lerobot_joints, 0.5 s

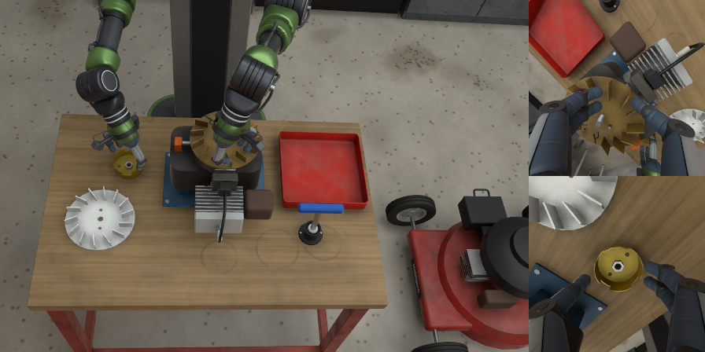R joints 6 -8 91 35 -61 117, 450 -204 57, -1 0 -100, -69 -72 1, 74, tips 0 -46 145, 12 46 147, -12 45 147. L joints -17 14 96 13 -83 154, 548 66 235, -12 13 -98, 70 -69 -18, 40, tips 0 29 145, 12 -28 146, -12 -28 147. Torso joints 757. Base. Camera 1284 -2 1319, -53 10 -84, 3 99 10
{"right_j1.pos": 6.0, "right_j2.pos": -7.7, "right_j3.pos": 90.6, "right_j4.pos": 35.2, "right_j5.pos": -60.9, "right_j6.pos": 116.5, "right_grip.pos": 59, "right_thumb_x.pos": 0.0, "right_thumb_y.pos": -45.5, "right_thumb_z.pos": 145.3, "right_index_x.pos": 11.5, "right_index_y.pos": 45.9, "right_index_z.pos": 146.8, "right_middle_x.pos": -11.5, "right_middle_y.pos": 45.4, "right_middle_z.pos": 146.8, "left_j1.pos": -16.8, "left_j2.pos": 14.3, "left_j3.pos": 96.1, "left_j4.pos": 13.2, "left_j5.pos": -83.4, "left_j6.pos": 153.8, "left_grip.pos": 31, "left_thumb_x.pos": 0.0, "left_thumb_y.pos": 28.9, "left_thumb_z.pos": 145.3, "left_index_x.pos": 11.5, "left_index_y.pos": -27.8, "left_index_z.pos": 146.5, "left_middle_x.pos": -11.5, "left_middle_y.pos": -27.9, "left_middle_z.pos": 146.9, "t1.pos": 756.7, "forward.pos": 0.0, "left.pos": 0.0, "turn_left.pos": 0.0}

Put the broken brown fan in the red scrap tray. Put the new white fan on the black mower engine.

{"right_j1.pos": -0.1, "right_j2.pos": 8.4, "right_j3.pos": 76.5, "right_j4.pos": 21.7, "right_j5.pos": -57.3, "right_j6.pos": 139.6, "right_grip.pos": 36, "right_thumb_x.pos": 0.0, "right_thumb_y.pos": -30.0, "right_thumb_z.pos": 145.3, "right_index_x.pos": 11.5, "right_index_y.pos": 29.7, "right_index_z.pos": 146.8, "right_middle_x.pos": -11.5, "right_middle_y.pos": 29.6, "right_middle_z.pos": 146.8, "left_j1.pos": -16.8, "left_j2.pos": 14.3, "left_j3.pos": 96.1, "left_j4.pos": 13.2, "left_j5.pos": -83.3, "left_j6.pos": 153.8, "left_grip.pos": 32, "left_thumb_x.pos": 0.0, "left_thumb_y.pos": 29.1, "left_thumb_z.pos": 145.4, "left_index_x.pos": 11.5, "left_index_y.pos": -28.4, "left_index_z.pos": 146.9, "left_middle_x.pos": -11.5, "left_middle_y.pos": -27.6, "left_middle_z.pos": 147.0, "t1.pos": 756.8, "forward.pos": -0.1, "left.pos": -0.1, "turn_left.pos": 0.0}
